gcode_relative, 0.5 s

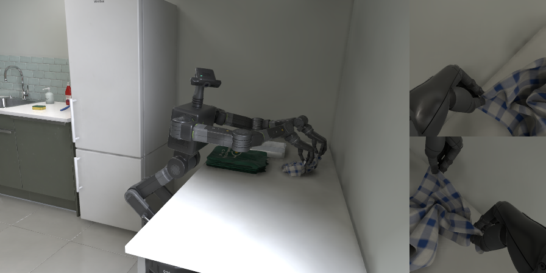R 680 76 910, 16 4 -99, 95 26 17, 0, tips 14 35 125, 21 49 125, 3 51 127, -13 47 121, -27 49 109. L 742 258 911, 17 -3 -99, -97 17 -17, 0, tips 14 -36 126, 21 -50 125, 3 -51 126, -12 -47 121, -28 -49 109. Base. Camera 722 -1567 1450, -36 90 -26, 92 38 4

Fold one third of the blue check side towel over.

T1 G91 G1 X-3.0 Y-15.6 Z52.2 A1.9 B-6.5 C9.0 S0.0
T2 G91 G1 X-23.5 Y-7.1 Z52.4 A-0.9 B-6.4 C-1.3 S0.0
